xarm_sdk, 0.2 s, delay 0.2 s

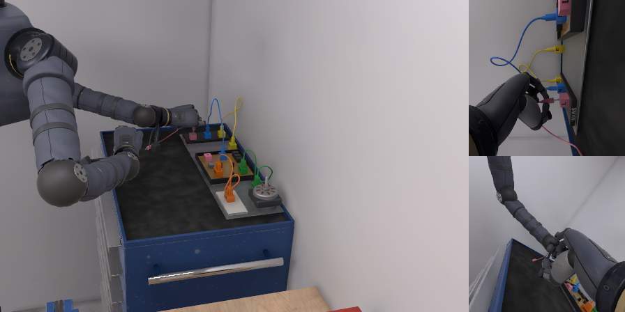R 310 -162 123, 46 58 -67, 41 53 74, 8, tips 18 30 106, 18 64 108, 6 44 74, -10 40 66, -21 39 59. L 677 -63 60, 78 36 -51, -55 78 -29, 0, tips 13 -34 107, 19 -54 108, 6 -46 63, -10 -43 56, -22 -42 51. Base. Camera -522 -1375 841, 65 61 -45, 70 -71 6
right.set_servo_cartesian([310.1, -162.4, 123.5, 132.2, 0.4, 142.0])
right.set_gripper_position(74)
right.move_thumb(17.6, 30.5, 106.2)
right.move_index(18.0, 64.1, 108.3)
right.move_middle(6.1, 43.5, 73.9)
right.move_ring(-9.6, 40.3, 65.9)
right.move_little(-21.0, 38.7, 59.1)
left.set_servo_cartesian([677.1, -63.1, 59.8, -150.6, 54.4, -120.3])
left.set_gripper_position(3)
left.move_thumb(13.0, -34.4, 106.6)
left.move_index(19.3, -53.9, 108.3)
left.move_middle(6.3, -45.6, 62.6)
left.move_ring(-10.5, -43.3, 56.1)
left.move_little(-22.0, -41.8, 50.7)
base.move(0.0, 0.0, 0.0)

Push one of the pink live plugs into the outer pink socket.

right.set_servo_cartesian([310.2, -162.4, 123.5, 132.2, 0.4, 142.0])
right.set_gripper_position(76)
right.move_thumb(17.6, 30.4, 106.2)
right.move_index(18.0, 63.9, 108.3)
right.move_middle(5.9, 43.7, 73.9)
right.move_ring(-9.7, 40.4, 65.8)
right.move_little(-21.1, 38.8, 58.7)
left.set_servo_cartesian([677.6, -63.6, 55.6, -150.6, 54.3, -120.3])
left.set_gripper_position(0)
left.move_thumb(16.9, -44.8, 102.3)
left.move_index(21.3, -42.2, 99.9)
left.move_middle(6.3, -45.6, 62.7)
left.move_ring(-10.6, -43.3, 56.1)
left.move_little(-22.4, -42.5, 49.9)
base.move(-0.1, 0.0, 0.0)
